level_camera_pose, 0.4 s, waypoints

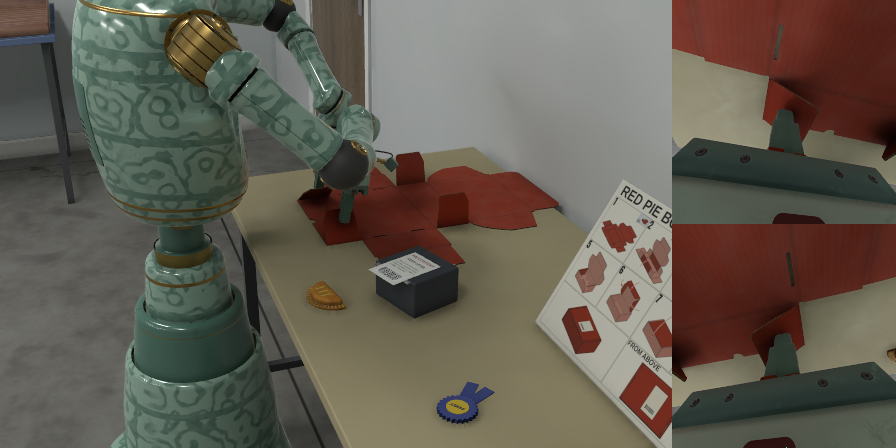R -1 808 1744, -16 99 -5, 30 0 -95, 0. L -61 809 1935, -18 98 -4, 30 1 -95, 0. Base. Camera 1638, -1 43 90, 100 2 0
R500702686484599495530500405000 L485702734482598496530501405000 B500500500

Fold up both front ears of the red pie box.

R500709687484599495530500405000 L485709733483598495530501405000 B500499500
